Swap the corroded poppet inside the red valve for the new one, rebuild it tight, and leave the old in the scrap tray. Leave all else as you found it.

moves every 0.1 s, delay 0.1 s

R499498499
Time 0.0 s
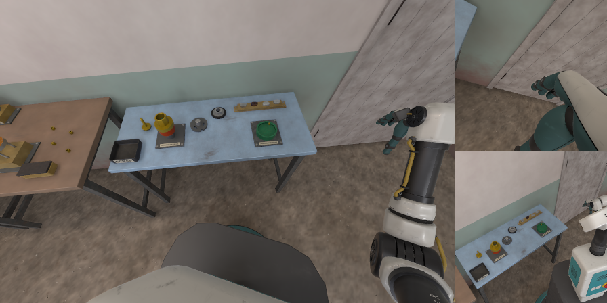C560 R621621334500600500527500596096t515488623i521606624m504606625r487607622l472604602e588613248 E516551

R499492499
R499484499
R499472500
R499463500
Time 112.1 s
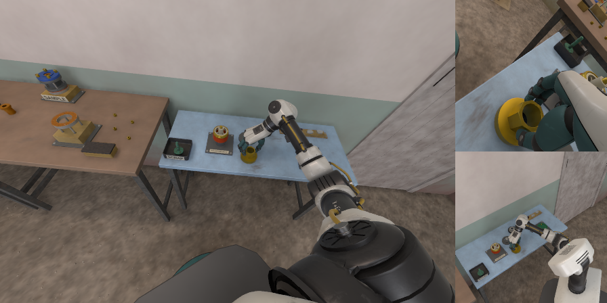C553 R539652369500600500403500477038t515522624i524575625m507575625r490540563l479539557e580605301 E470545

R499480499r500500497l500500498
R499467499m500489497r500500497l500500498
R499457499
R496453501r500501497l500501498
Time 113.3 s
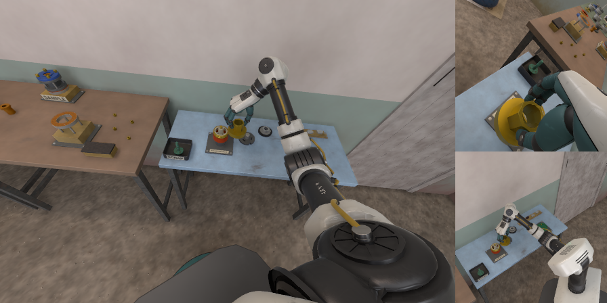C553 R517620380500600499403499475038t515521624i524575625m506574625r490542556l478542551e553597318 E470545

R469494514501499499500
R481498509
R489502504501499500500
hold
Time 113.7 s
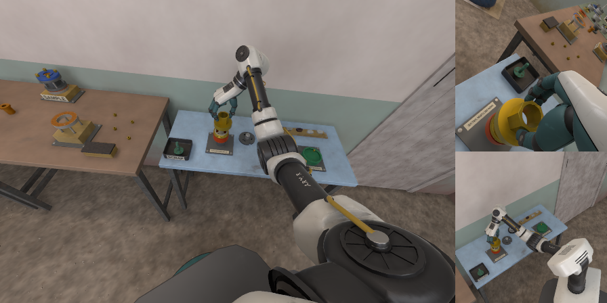C553 R505620386500600499404500473038t515521624i524575625m506574625r490542556l478542550e541593321 E470545

hold
hold
R500497498
hold
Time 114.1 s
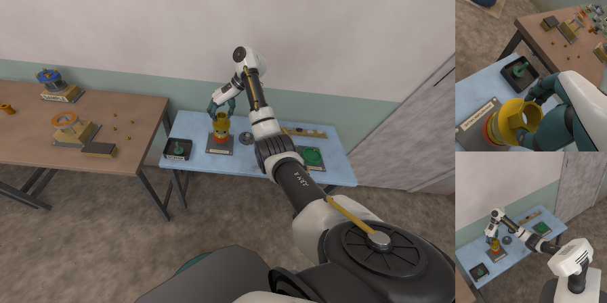C553 R505620386500600500404500473038t515521624i524575625m506574625r490542556l478542550e541593321 E470545

hold
R500505498
R500513498
R500517498
R500514499
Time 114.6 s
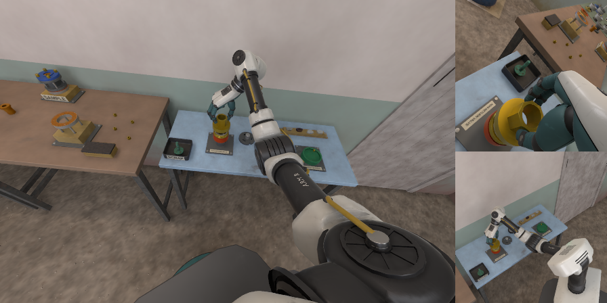C553 R505625386500600499404500473038t515521624i524575625m506574625r490542556l478542550e541594320 E470545

R500508498
hold
hold
hold
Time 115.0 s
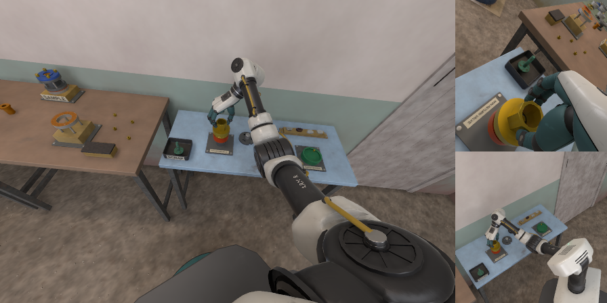C553 R505629386500600500404500473038t515521624i524575625m506574625r490542556l478542550e541595320 E470545

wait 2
R500497498
R500499498
R500500498
R500501499
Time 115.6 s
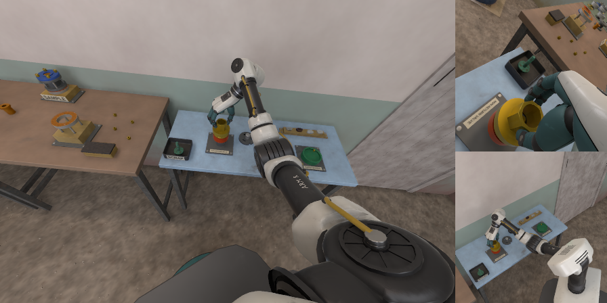C553 R505630386500600500404500473038t515521624i524575625m506574625r490542556l478542550e541596320 E470545

R499501499
R499500499
R499502499
R500504499t500521495i499490499r500501500
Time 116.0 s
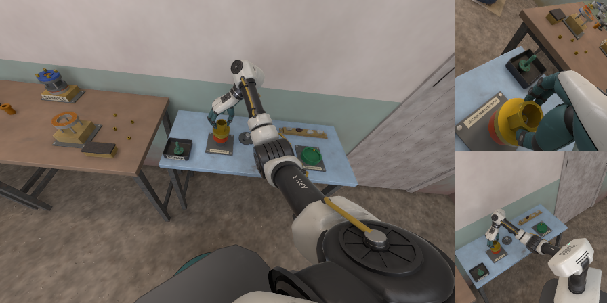C553 R505630387500600500404500473038t515521624i524575625m506574625r490542556l478542550e540596320 E470545

R500497499
hold
hold
hold
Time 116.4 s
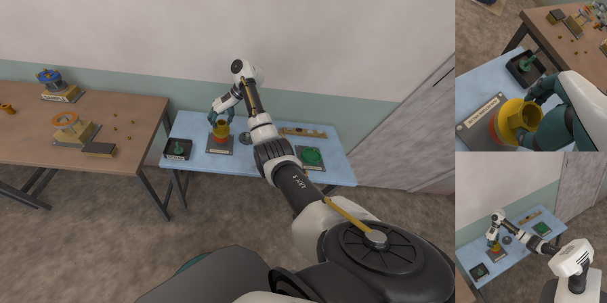C553 R505630387500600499404500473038t515521624i524575625m506574625r490543556l478542550e540595320 E470545

hold
hold
R499497498500510500500
R499498499500522500500
R500498499501536500500
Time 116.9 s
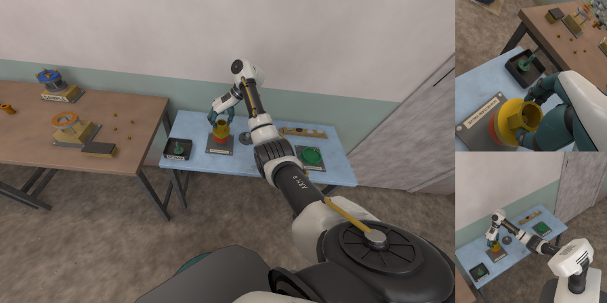C553 R505630386500600499402500482038t515521624i524574625m506574625r490543556l478542550e544599317 E470545

R500498499501547499500
R500498499500553500500
R500498499500553500500
R500498499501554500500
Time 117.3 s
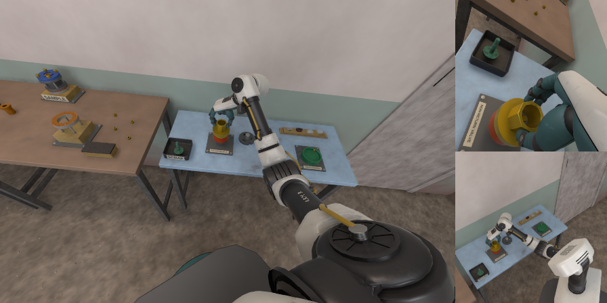C553 R505630387500600499412500547038t514521624i524574625m506574625r490543556l478542550e549612306 E470545

R500498499501553499500
R500498499500554499500
R500498500500554499500
R500498500500554499500
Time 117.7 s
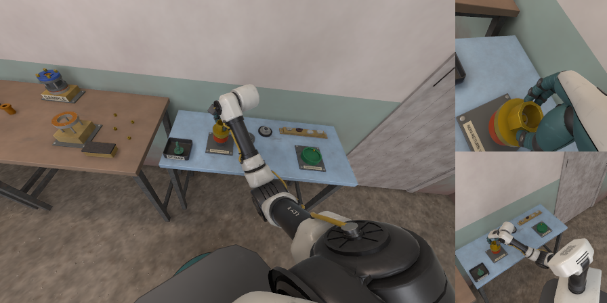C553 R505630387499600500470500595038t514521624i524574625m506574625r490543556l478542550e535619297 E470545

R500498499500554499500
R500498499500553499500
R501499499499553499500
R501499499499553499500
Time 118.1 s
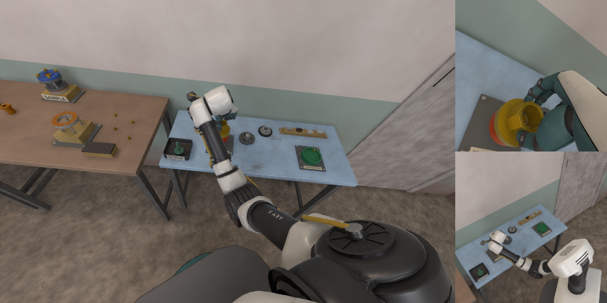C553 R505630387499600500545500589038t514521624i524574625m506574625r490543556l478542550e518614297 E470545

R500498499500554499500
R500498499500554499500
R501498498500550499500
R501498498500532500500
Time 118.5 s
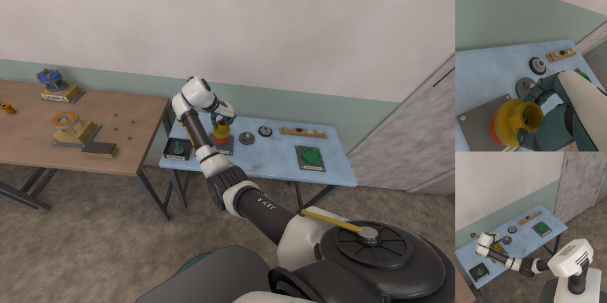C553 R505630387500600500595500532038t513521624i524574625m506574625r490543556l478542550e508600307 E470545

R501498498500512500500t503522495
hold
hold
R500496499500500500500
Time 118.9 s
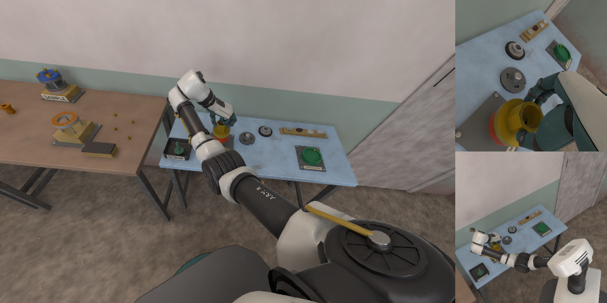C553 R506630386500600500599500514038t515521624i524574625m506573625r490543556l478542550e507597309 E470545

hold
hold
R500497498
R500498498t502519495i499492498m500491497
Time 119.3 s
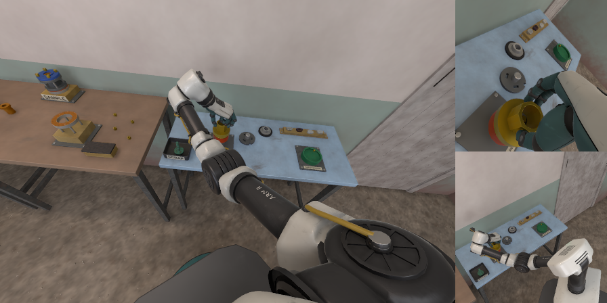C553 R505630386500600500599500513038t515521624i524574625m506574625r490543556l478542550e507597308 E470545

R500499498t501508499i499497500m500496499
R501500499500499500500t500499500i500501500m500501500
R501500499500497500500t500497500i500503500m500503500
R500500499500495500500t500496500i500505500m500505500
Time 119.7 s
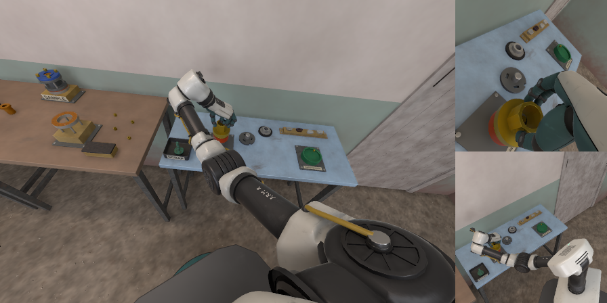C553 R506631387500600500599500515042t515518625i524575626m506575625r490543556l478542550e508598309 E470545

R500499498500489500500t500494500i500506500m500506500r500498504l500499503
R499498498500482500500t500494500i500503500m500504500r500499503
R500498498500469500500t500497500r500498507l501498506
R499499499500457501500l500499503
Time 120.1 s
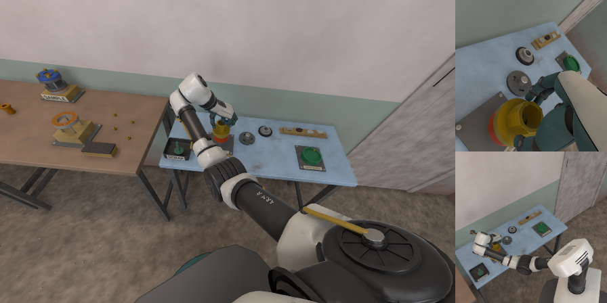C553 R506631387500600500591500542054t515512625i524580626m506580625r490541560l478540554e510605304 E470545

R500499499500451500500t500501500r500500504l501498503
R500498499500449500500r500500502l501499503
R500498499501448500500r500500502
R500499499501448500500
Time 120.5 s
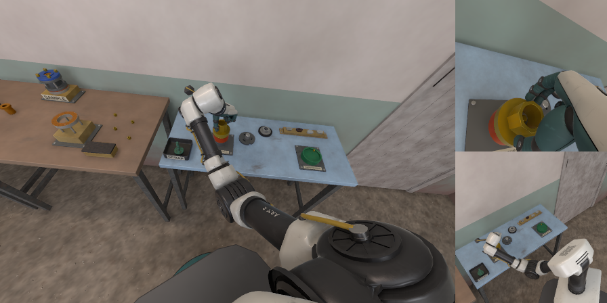C553 R505631387500600499540501592053t515513624i524580626m506580625r490541565l479539558e520616296 E470545

R500499499500448500500r500500501l500500501
R500498499500449500500
R500498498500448500500
R500499498500448501500
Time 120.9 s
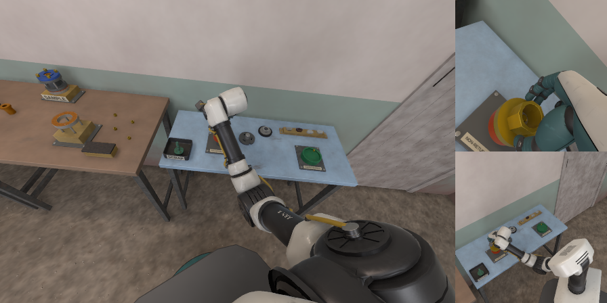C553 R505631387501600500467500594053t515513625i524580626m506581625r490541566l479539559e537619297 E470545

R500499499499449501500
R500499499499449500500
R500498499499449500500
R500498499499449501500
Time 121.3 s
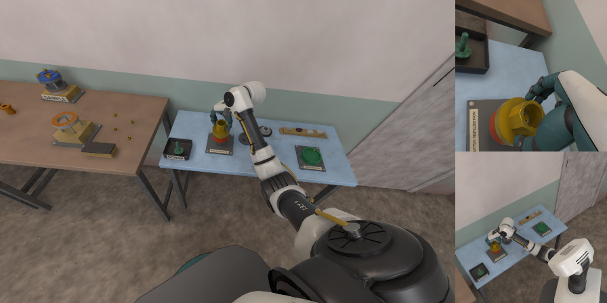C553 R505632386501600500412501547053t515513625i524580626m506581625r490541566l479539559e549611307 E470545

R500498499499448501500
R500498499499449501500
R500497499500455501500
R500497499500462501500
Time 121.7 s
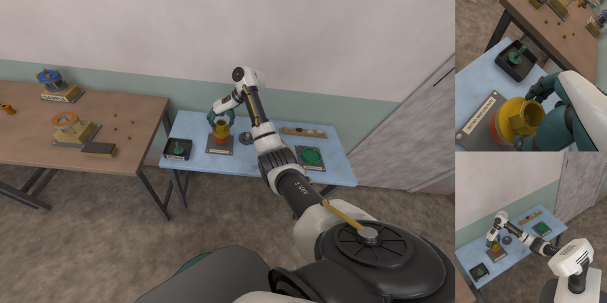C553 R505632387500600500403500478053t515513625i524580626m506581625r490541566l479539559e541597319 E470545

R500498498500467500500
R500498498500476500500
R500497498501488500500
hold
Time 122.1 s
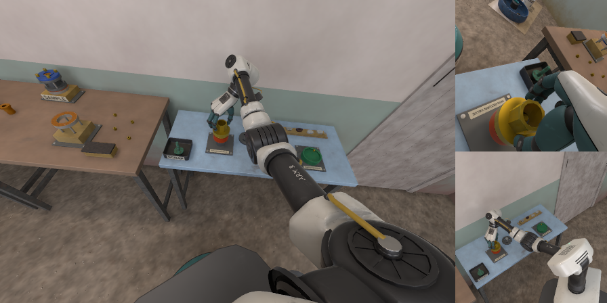C553 R505632387499600500416499446053t515513625i524580626m506581625r490541566l479539559e533585325 E470545

hold
hold
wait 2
R499499497
hold
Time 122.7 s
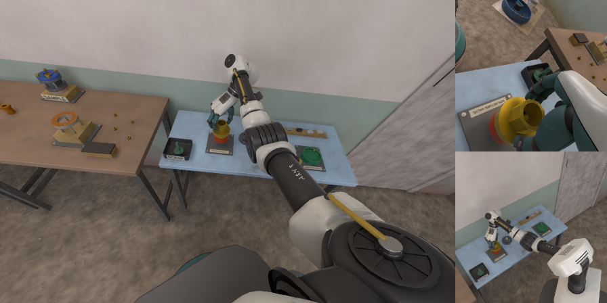C553 R505632387500600500416500446053t515513625i524580626m506581625r490541566l479539559e533586325 E470545

R500498497
hold
hold
R500498498500501500500t500505500i500495500m500495500
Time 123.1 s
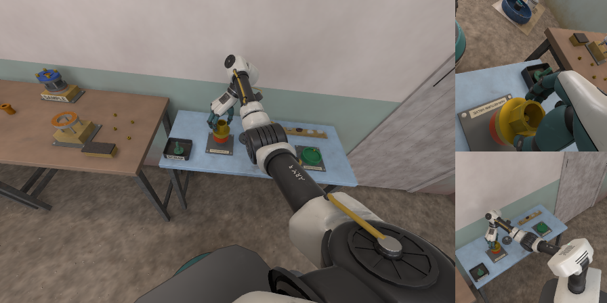C553 R505632386500600500416500446053t515513625i524580626m506581625r490541566l479539559e533586324 E470545

hold
R500498498500502500500t500505500i500495500m500495500
Rt500504500i500494500m500495500
R499498498500502500500t500504500i500494500m500495500
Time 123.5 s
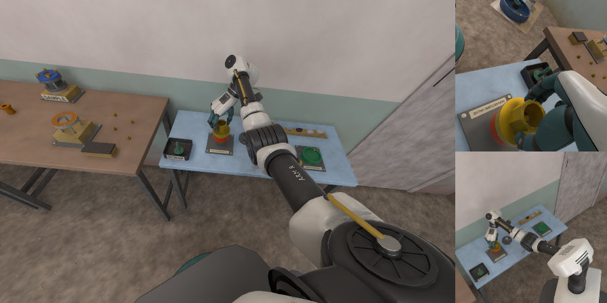C553 R505632386500600500415500447042t515518625i524574626m506575625r490541566l479539559e534587324 E470545

R499498498500504499500t500500499i500499500m500499500
R500498498500513499500t501509499i499497499m500497499r500500499l500501499
R501498498500523500500t502518497i499493499m500494498r500500497l501501498
R501498498501533500500t503523495i498490498m499491497l501500497
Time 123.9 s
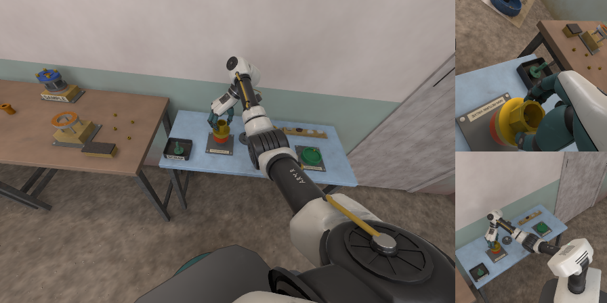C553 R505632386500600499407500464040t514519624i524573626m506574625r490541565l479539558e538593321 E470545

R500498498501540500500m499490497r500500497l501500497
R499498498500545500500t503522495i498487497m500488497r500500497
R499498498500549500500l500500498
R499498498500551500500r500500497l500500498
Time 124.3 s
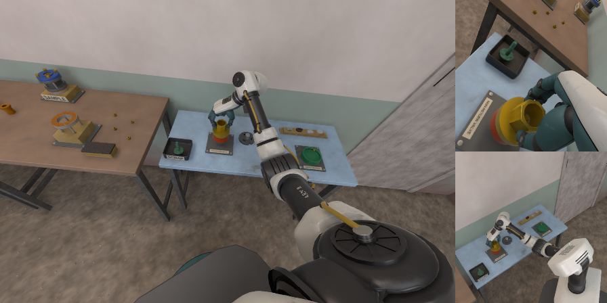C553 R505632386501600500403501526038t514520624i524573626m506573625r490541561l479539555e549607310 E470545

R499498498500552500500
R499498499500551500500r500501497l500501498
R499498499500551500500
R500498499500552499500
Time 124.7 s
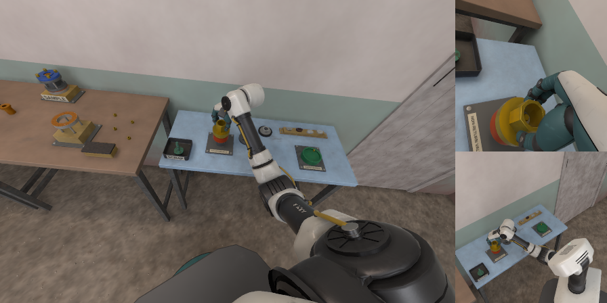C553 R505632386499600499446500584038t514520624i524573626m506573626r490541558l479540553e544617299 E470545

R500498499500552499500t504522495r500501498l500501499
R500498499500552499500
R499498498500552499500
R499498498499552498500
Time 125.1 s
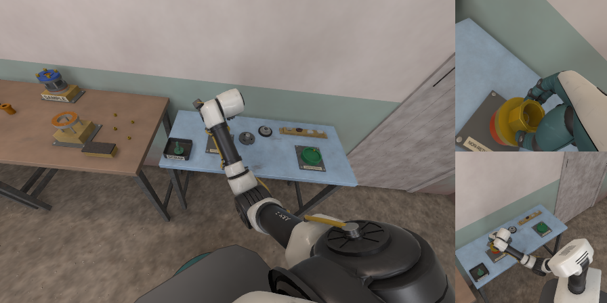C553 R505632386499600500526500597038t515520624i524573626m506573625r490542556l478541552e526619294 E470545

R499498499499551498500
R499498499499552499500
R499498499500552499500
R499498499500552499500
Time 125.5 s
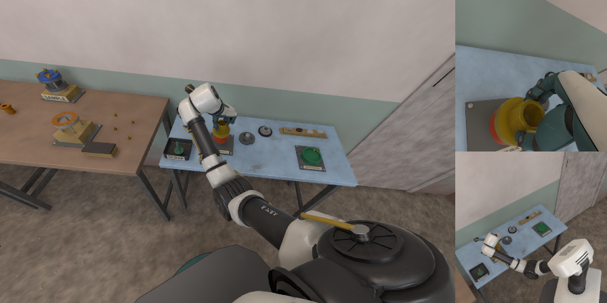C553 R505632387499600500579501561038t516520624i524572625m506572625r490542556l478541552e513610300 E470545

R500498499500551499500
R500497498500536500500
R500497498500517500500
Rt501523494r499501499l500501499
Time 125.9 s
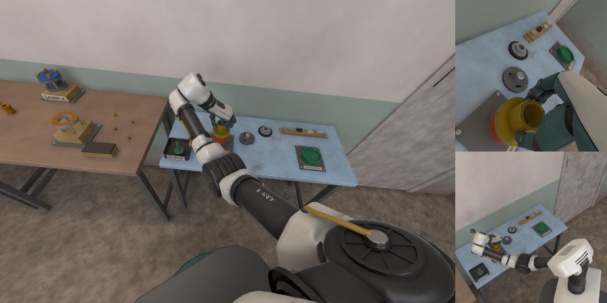C553 R506632386500600500599500513038t516520624i524572625m506572625r490542556l478541551e508598308 E470545

hold
Rt501520496i499489498m499491497r500501500
Rt500509499i499495499m500496499
R500498499500499500500t500499500i500501500m500501500r500499500l500499501
R500498499500497500500t500498500i500503500m501503500r500499500
R500498499500495500500t500496500i500505500m500504500
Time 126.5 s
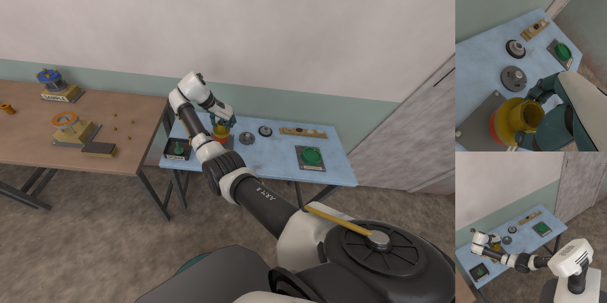C553 R505632386500600500599500515041t516518625i524574626m506573626r490542556l478542551e508598308 E470545

R500498499500490500500t500494500i500507500m500508500r500499502l501500501
R500498498500483500500i500505500m500506500r500499506l501500503
R500499498500471500500t500498500r500499505l501499503
R499499499500458500500l501498506
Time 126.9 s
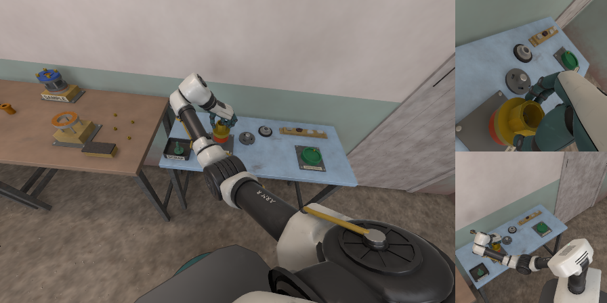C553 R506632386500600499594500533054t515512625i524580626m506581626r490541560l478541553e510605304 E470545

R500498498500451500500r500500502
R500497498501449500500m500499500r500500502l500499504
R500498499501448500500r500500502
R500499499500449500500r500500502
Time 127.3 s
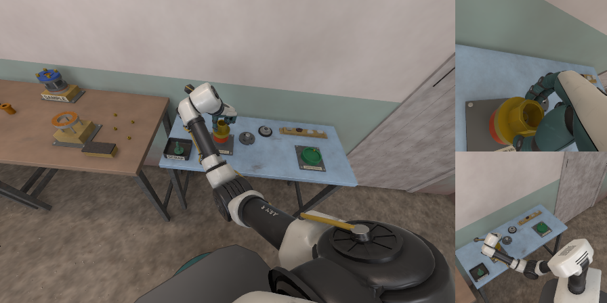C553 R505632386500600500550500586053t515512625i524581626m506581626r490541563l479539559e520616295 E470545

R500498499500449500500r500500502
R500498499500449500500r500500502
R500498499500448500500
R500498499500448501500
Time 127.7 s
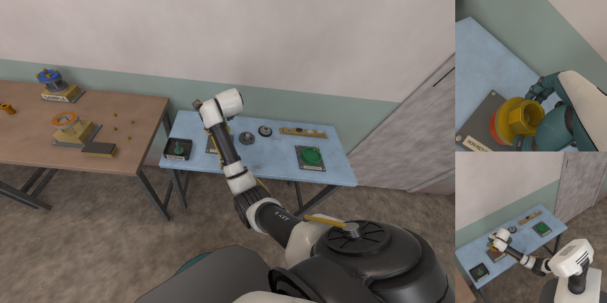C553 R505632387501600500479500598053t515512625i524581626m506580626r490541565l478539559e537619297 E470545

R500498499499448501500
R500498499499448501500
R500498499499449501500
R500498499500448501500
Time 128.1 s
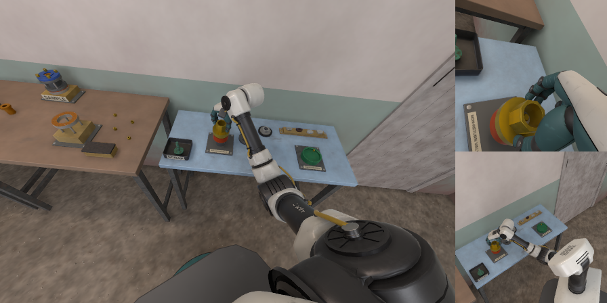C553 R505632386501600500417501556053t515512625i524581626m506580626r490541566l478539559e549612306 E470545

R500497499500449500500
R500497499500449500500
R500497498499454501500
R500497498499460501500
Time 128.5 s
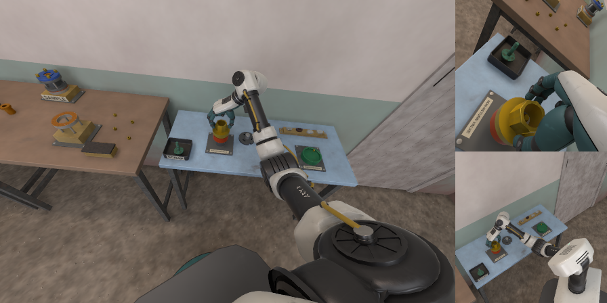C553 R505632386500600500402500479053t515512625i524581626m506580626r490541566l478539559e542598318 E470545

R500497499500465500500
R499497498501475500500
R500497498501488500500
hold
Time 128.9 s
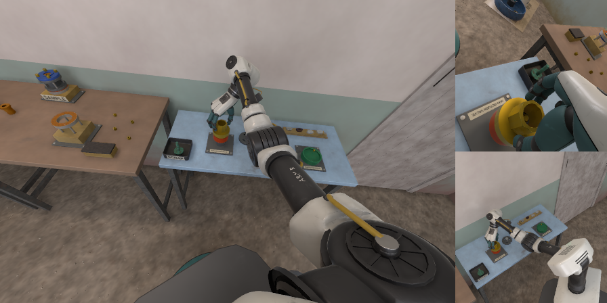C553 R505632386499600500416499446053t515512625i524581626m506580626r490541566l478539559e533586324 E470545

R501498498500500499500
hold
hold
Rt500501500i500499500m500498500
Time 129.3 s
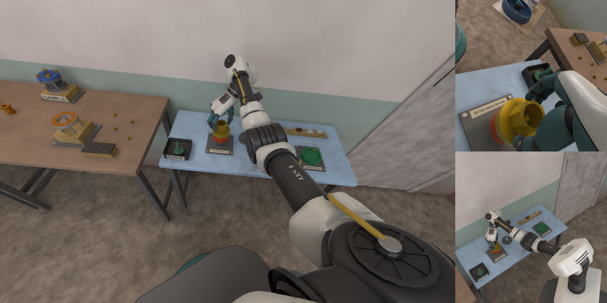C553 R505632386500600500416500446053t515512625i524581626m506580626r490541566l478539559e533586325 E470545

R499498498500501500500t500505500i500495500m500494500
hold
R500498498500501500500t499505500i500495500m500494500
R500498498500502500500t499505500i500494500m500494500
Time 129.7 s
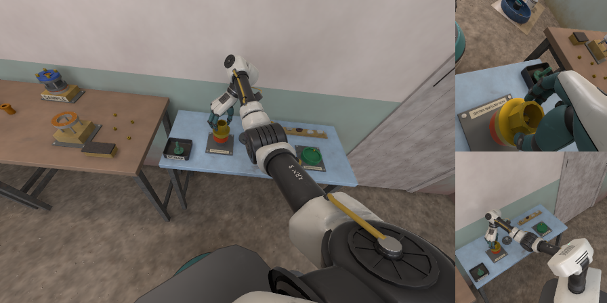C553 R505632386500600499415500447043t515517625i524576626m506574626r490541566l478539559e533586324 E470545

R500498498501503500500i500494500m500497500
R501498498501505500500t500503499i499498499m500497499
R501498499500512500500t501512498i499495499m500494498r500500498l501500499
R501498499500522500500t502520496i498491498m499490497r500500497l501500497
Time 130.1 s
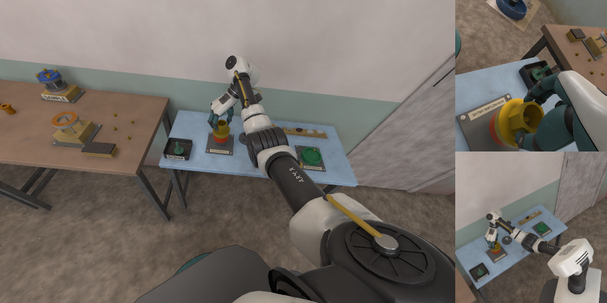C553 R505632386500600500411500455040t514519624i524574625m507573626r490541565l479539559e536590323 E470545

R500498498500533500500t503522495i499488498m499488496
R500498498500541500500t502522495i499487498m499486496r500500497l501500497
R500498499500546500500r500500497
R500498499500549500500l501501498
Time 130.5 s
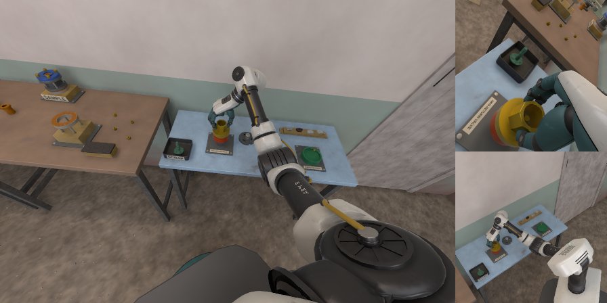C553 R505632386500600499400500507038t515520624i525573626m506573626r490540561l479539556e547604313 E470545

R500498498501552500500i498488497r500500497l500500498
R500498498501553500500
R500498499500552500500r500501497l500500498
R500498499500552500500
